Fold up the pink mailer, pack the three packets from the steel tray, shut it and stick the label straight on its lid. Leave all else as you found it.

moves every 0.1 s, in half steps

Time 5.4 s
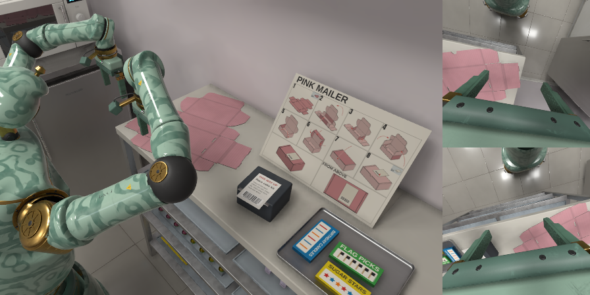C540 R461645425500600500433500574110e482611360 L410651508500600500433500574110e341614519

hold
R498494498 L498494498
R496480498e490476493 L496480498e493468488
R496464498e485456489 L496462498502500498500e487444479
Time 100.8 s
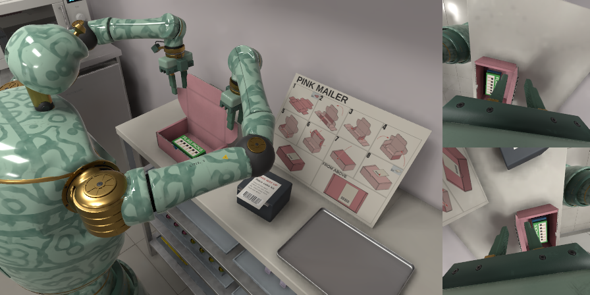C540 R515653457491599506427498431034e522619385 L467652508505599491572503569036e392604514

hold
hold
R498500498 L498498498
hold
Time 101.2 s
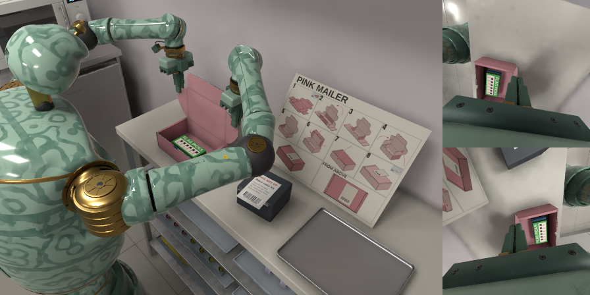C540 R516653458491599506427498431002e522619385 L467652508505599491572503569002e392604514

hold
hold
R494498496498516500500 L496498496500484500500
R490498491498532500500 L493498490500468500500
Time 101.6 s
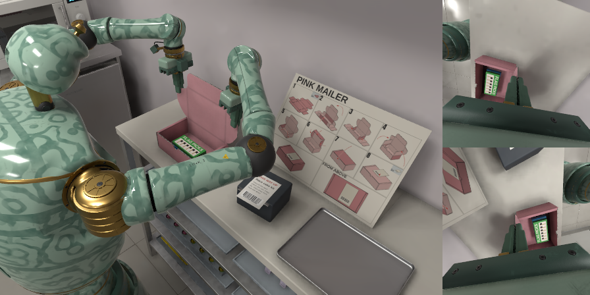C540 R515653457491599506422497437002e522619385 L467652508506599491567503575002e391604514

R486498491498538500500 L491498487500462500500
R486498491498538500500 L491498487500462502500
R486498493498538500500e502494492 L491498487500462502500
R486498493498538500500 L493498486500462502500
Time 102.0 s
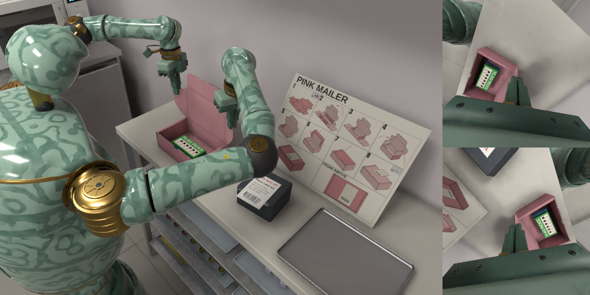C540 R512653455494600508408497462002e523616382 L465652505508600494543502590002e389601514

R486498493498538500500 L493498486500462502500
R486498495498538500500 L495498486502462502500
R488498497498538498500 L499498486502462500500
R490498499498538498500 L503498488500462500500
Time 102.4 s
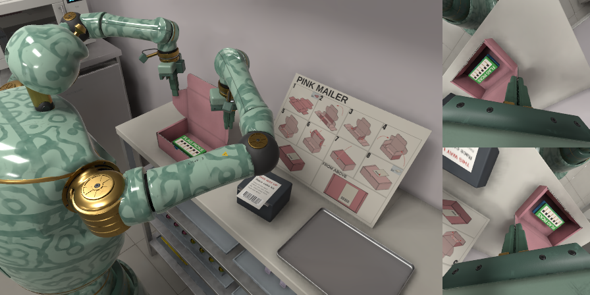C540 R510653455497600509401498490002e523613381 L464652503509600497516502599002e388597513

R490500501498538500500 L505498488500462502500
R492500504500538500500 L507498488500462502500e509474486
R492500504500538500500 L507498486502462500500e511476487
R492500506500538500500 L507498486502462500500e511478487
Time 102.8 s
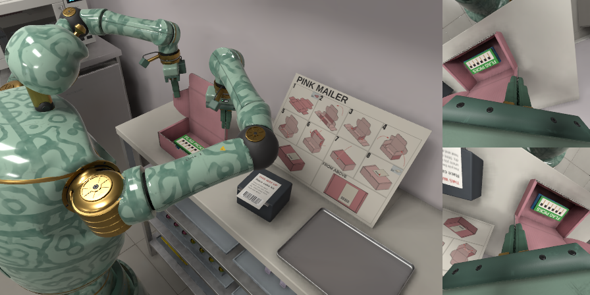C540 R508653455500600509402499519002e522610381 L466652500508600500486501599002e389593511

R492500506498538500500 L509498488500462500500
R494500508498538500500 L511498489500462500500
R494500508500538500500 L513498489500462500500
R494500508500538500500 L513498489500462500500
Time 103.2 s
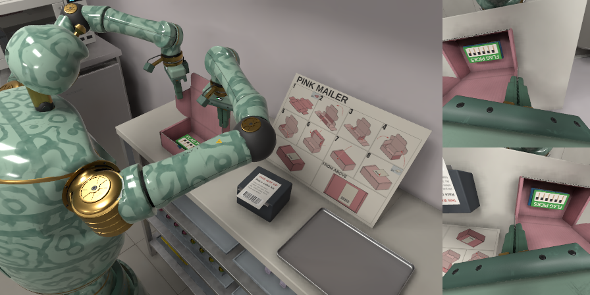C540 R507653457503600507411499546002e521606383 L468652498508600502459501591002e392589508

R493500510500538500500 L513498489500464500500
R495500512500536500500 L515498489502464500500
R495500512500536500500 L515498491502462500500
R493500512500538500500 L517498491500462500500
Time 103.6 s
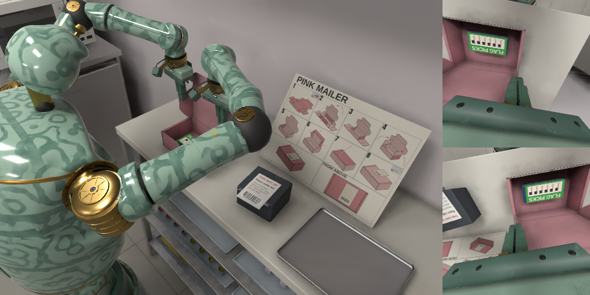C540 R506653459506600506428500569002e519602386 L471651496506600505434500576002e397585504

R495500514500538500500 L517500491500464500500
R495502512500534498500 L515500491502466498500e517500491
R494508502511520491500 L505506488511478489500e496500502
R489512489521506481500 L493510484519492479500
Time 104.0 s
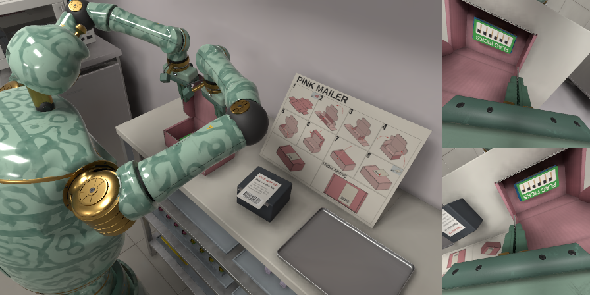C540 R505654461513599509443500582002e517599387 L473652494510599512420500560002e399584502

R485516481523500475500 L485514481523500475500
R487518483523500475500 L487516483523502475500
R489520485523500475500e513512477 L489518485523502475500e488492499
R489522485525500475500 L489520485523500475500e490484493
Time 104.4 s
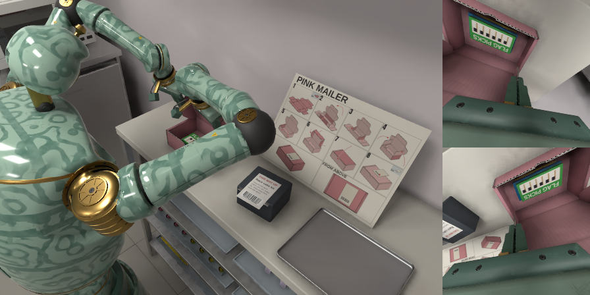C540 R503657458529592525443496582002e520600381 L471656491526592528421504561002e394580502

R489524485523500475500 L489522485523500475500e501480486
R491526485523500475500 L489524487523500475500
R493528488523500475500 L491526489523500475500
R495528490523500475500 L492526492521500477500e528516496
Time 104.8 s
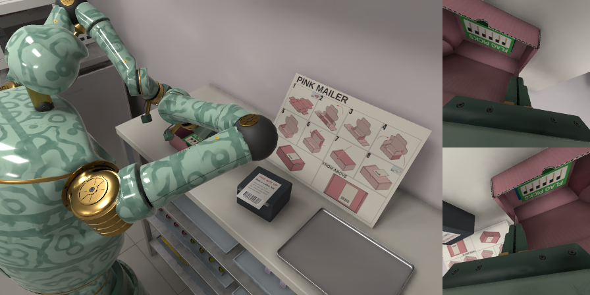C540 R500663455548576543441492581002e521602380 L469661488546576546423508563002e396577499

R496528492523500477500 L494528492521500477500e534536508
R496530492523500475500 L494528494521500475500e539552512
R496530492521500477500 L494528494519500477500e539558514
R496528494521502479500e499544526 L497528490517500479500e523614547
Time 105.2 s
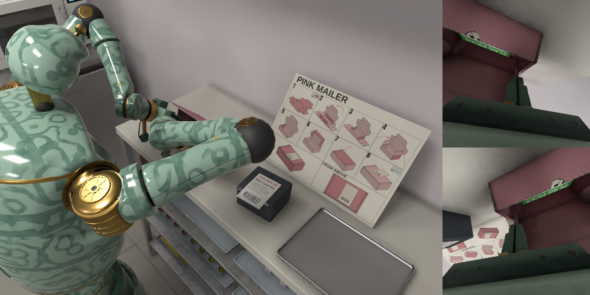C540 R499669453560558555439489578002e521607384 L468667487558558557425511565002e404587501

R496528494521502479500e501562524 L499528488517502479500e496692576
R494528500521500479500e505596512 L498528496519502477500e472722567
R494524502517498481500e506614494 L496522502517500481500e468676534
R498512498e503574488 L496512500509500490500e477588509
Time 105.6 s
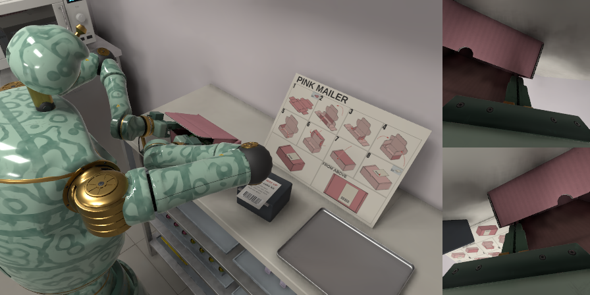C540 R498674453567541562438486577002e521626386 L467672486565541564426514566002e402626513

R500504496500500496500
hold
hold
R500500500 L498500500500500500500
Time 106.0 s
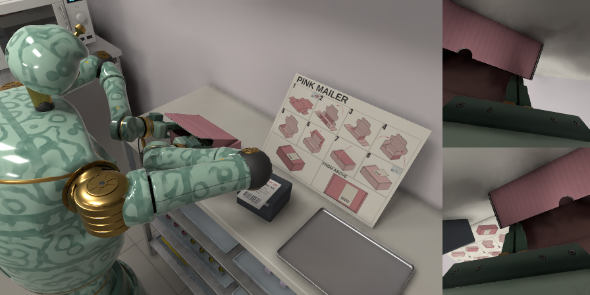C540 R498674453567540562437487577002e521629386 L467672486565541564426514566002e401629513

R500500500500500500518 L498500498500500500518
R502496498 L496494500
R502490492500500502500e505504486 L494488504e486506507
R487480479491500510500e507518478 L479480489491500510500e479512509
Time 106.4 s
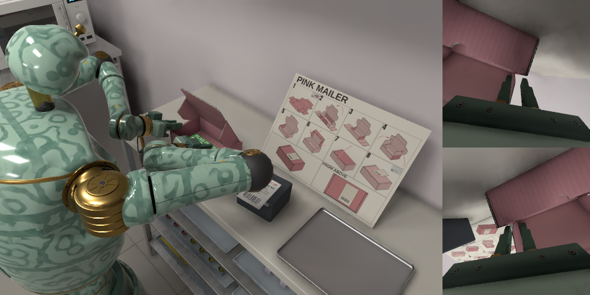C540 R498673451567542561438486577020e522630384 L466671486565542564426513566020e399630513

R466472464481500519497e505526480 L462474470481500521505
R466472470473494517500e505504486 L462478494482506527500e463478516
R483478485470486506497 L472486539490512532504e422474530
R492482500470482502500 L480494565490514534500
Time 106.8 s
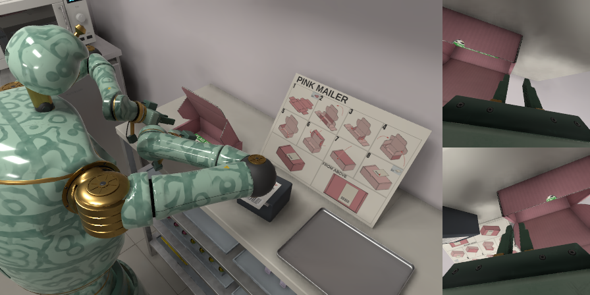C540 R493667447558559555433496574014e523630381 L459667489557561555428505569029e390627517

R494484502470480500497 L484494567488512531504
R496484498468480500500 L489492561482508529500
R494482498468480500500 L491492556476504529503
R488478499472478500500 L495490556474502529500
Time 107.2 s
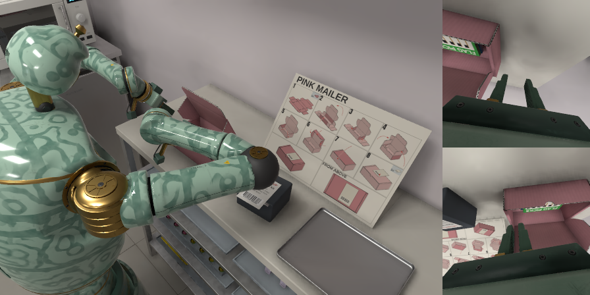C540 R492664447550572548423512563011e524623380 L456666502544580542431500572036e374622520

R484476499474476497500 L495492556475500527504
R482472499476474495500 L499492550475500527500
R478470499478472493497 L507496546474500529526
R476470499478470493500 L530500544474500529500
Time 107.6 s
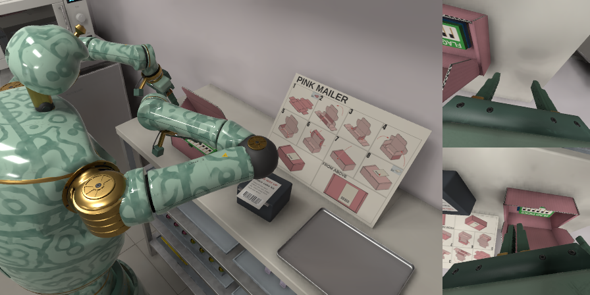C540 R487658447544578545413525542006e523617382 L457665513525594524431500572066e373618520

R476470501480470493500 L552504545475500527526
R476470501480470493500 L570510540475500527500
R476470499478472491500 L578512534477500527513
R476468499478472491500 L582518510481500523500
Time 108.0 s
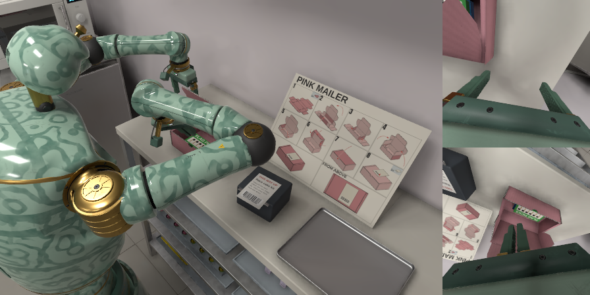C540 R482651447539582541408535518006e521610384 L473667521506600505431501572106e394617516

R476468499480470493494 L583524485485500517500
R474470499480470493500e489482515 L579530456491500512500
R476470499478472493500e487480519 L572532434496500508500
R478468501478472493500 L564534425496500502500
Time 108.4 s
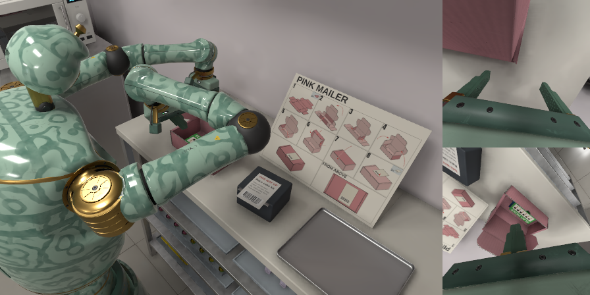C540 R477645447535586536409541491000e518605388 L489674511497600496431501573106e417620502

R482468503480470491500 L558534429494500498500
R486468507482470491500 L541530440486500491500
R489468509482470491500 L523526451477500485500
R495466516484468493500 L502516466479500489500
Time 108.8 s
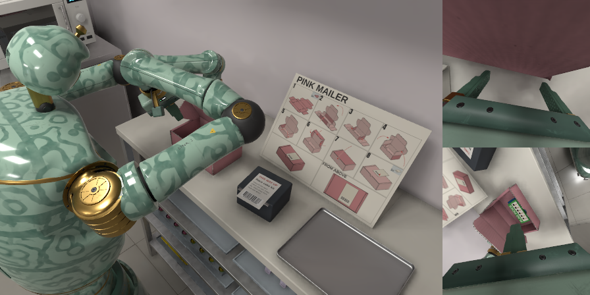C540 R475638449533589532417543465000e515600391 L497680499504598483432515572106e424626496

R501466518484466491500 L485506475486500499500
R505466516486468491500 L477502477492502506500
R505468518486468491500 L477500479494502506500
R511484523488476493500 L475500479496502506500
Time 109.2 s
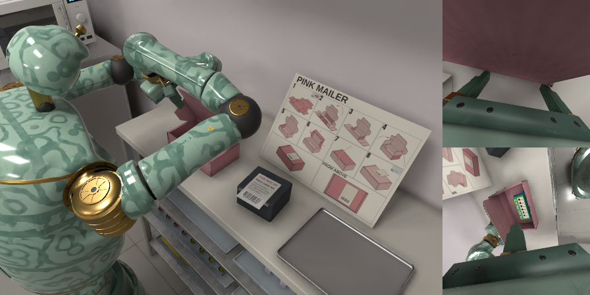C540 R476631453531590530431543442000e514599393 L493680494501597477432518571106e420627500

R517502523494484496500 L475500479494502508500
R513508515498492498500e502510502 L477500479494502508500
R506504506e500504502 L479498481494502508500
L483498485
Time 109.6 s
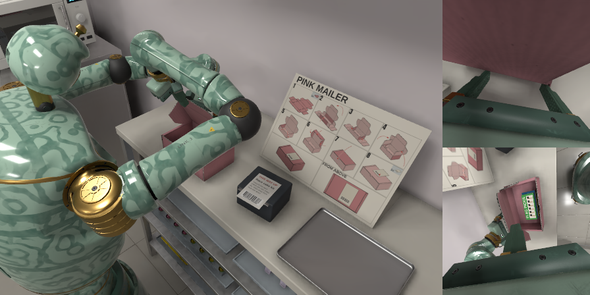C540 R478632456531591529434542437000e514602394 L489680490496596473432517572106e418627501

L492500494498500502500
hold
hold
hold
hold
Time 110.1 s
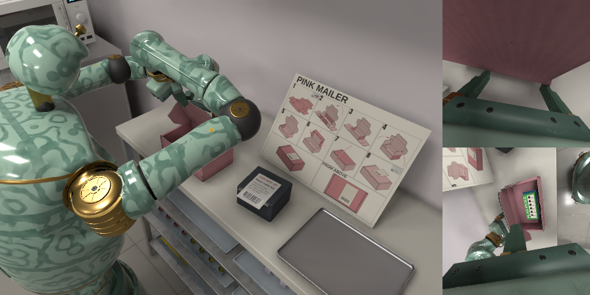C540 R478632456531591529434542438000e514602395 L488680490495596472432517571106e418628502

hold
R498498498
hold
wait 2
R518492505496498504500 L504498492500498500500
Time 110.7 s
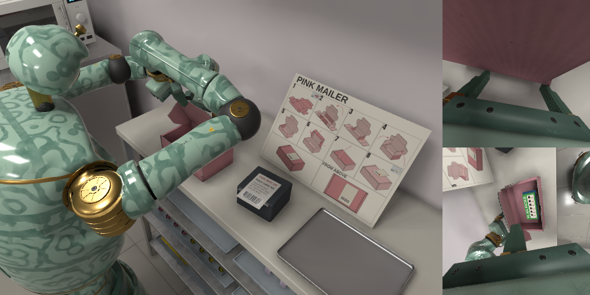C540 R478632456531591529434542438000e514602395 L488680490495596472432517571106e418628502

R531486512492498508500e507498488 L509498486
R526500509e507498488
R512516507e506508494
R504520504 L498498500
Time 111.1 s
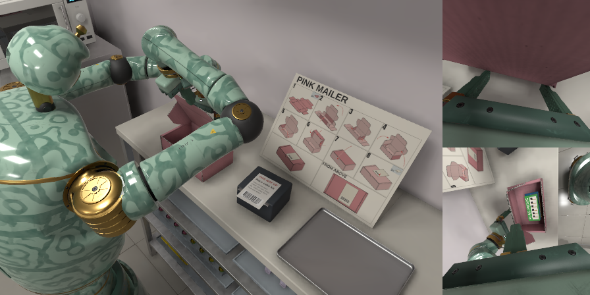C540 R483633458527593526433538436000e515602393 L489680488495596472432517571106e419628501

R500518500
R491522489504498498500
R481526481506500494500
R475536477506500494500
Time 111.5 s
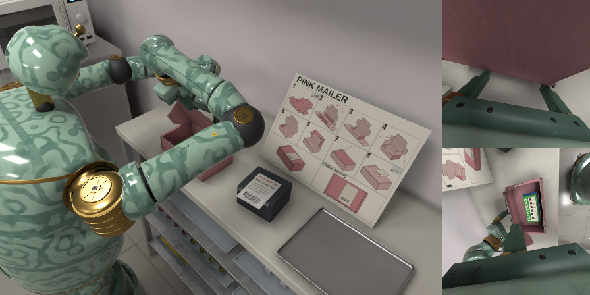C540 R481637456529591529435541436000e516605392 L489680488496596472432517571106e419627501

R473542475504500494500
R475546475506500492500
R479544479508500492500
R483544483508500492500e500522508
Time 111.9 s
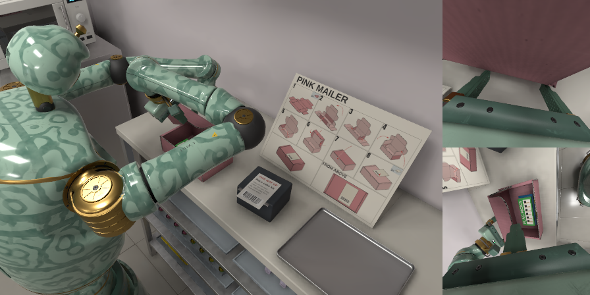C540 R477644452534588533437548438000e516607393 L489680488496596472432517571106e419628501

R489544487509500490500e501530510
R494546494509500490500
R498548498508500492500
R502546502506500494500
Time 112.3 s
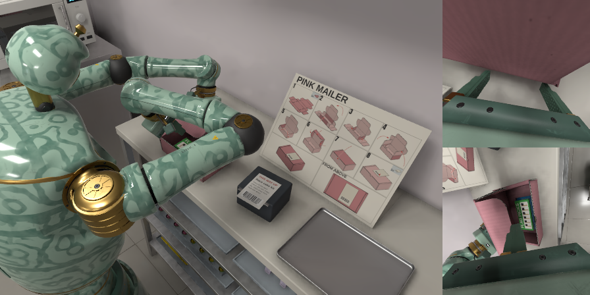C540 R475653450540583539441556442000e517613395 L489680488496596472432517571106e419627501

R506538504
R500504500494502504500
R492464492487502511500
R492438496487500515500e499458490
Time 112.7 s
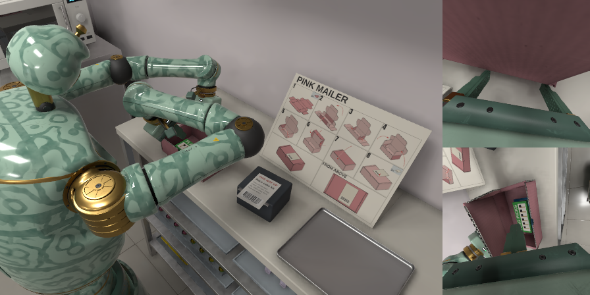C540 R475656450539585537439553441000e517613394 L489680488496596472432517571106e419627501

R502430502487498513500e501466488
R513430511491500510500
R521436519498500504524
R528460530504500502500
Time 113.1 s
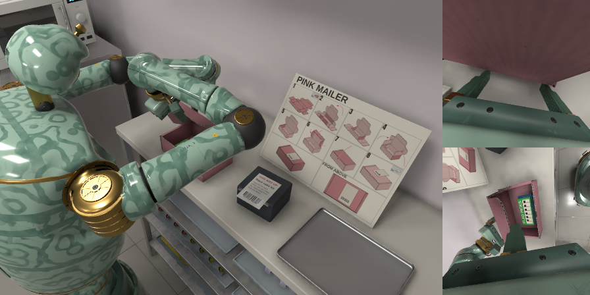C540 R478641452532589532436545438009e516605392 L489680488496596472432517571106e419627501

R536484536508500506538
R542498538510500509500
R540500536508500506500e510550499
R523500523506500502500
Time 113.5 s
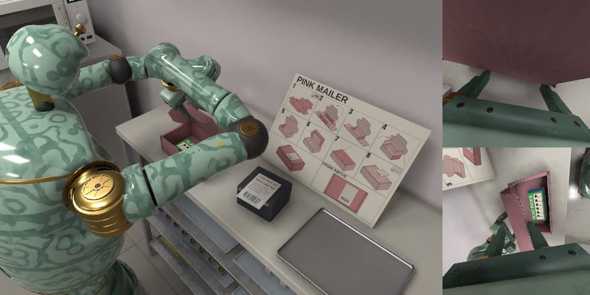C540 R486639460527589536434545440047e518613391 L489680488496596472432517571106e419627501

hold
hold
hold
hold
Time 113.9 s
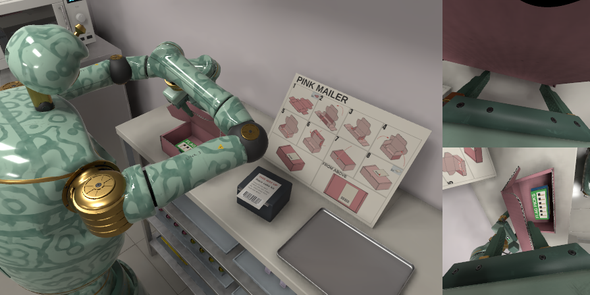C540 R487640461527589537434546441047e518615392 L489680488496596472431517571106e419627501

R501482486504512506497 L498484534510508493485
R502466472507524510500 L494466566519516487469
R508466464507528510500 L480452573525520485500
R518478461507528510496 L464448564527520483482
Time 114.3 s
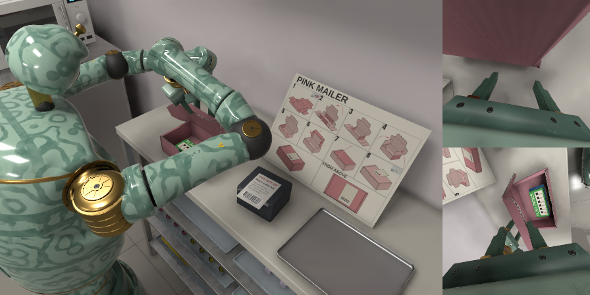C540 R488635457528588538424544453044e520608387 L487674499501599484440513579075e414624505

R528490459507528512500 L451442553525520483500
R534498460507528512500 L439440545525520485484
R540500458507526510500e519512447 L432438540525522485500
R540502458507526510496 L432438532525522483493
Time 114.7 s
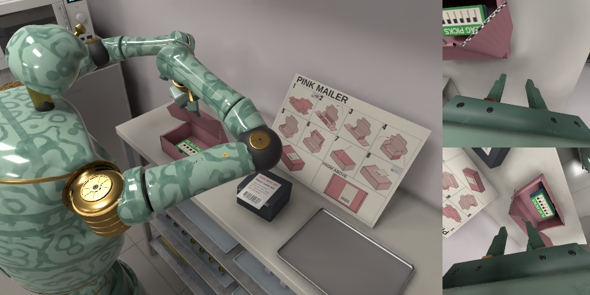C540 R495633448528588537412539472040e524608375 L475661509512599502454504589042e397618515

R536506460507528512500 L437442511525520485500
R534510464507528512500 L441444483525520485500
R528518471507528510500 L446448453525522485500
R515526483507528510500 L454452433525522485500
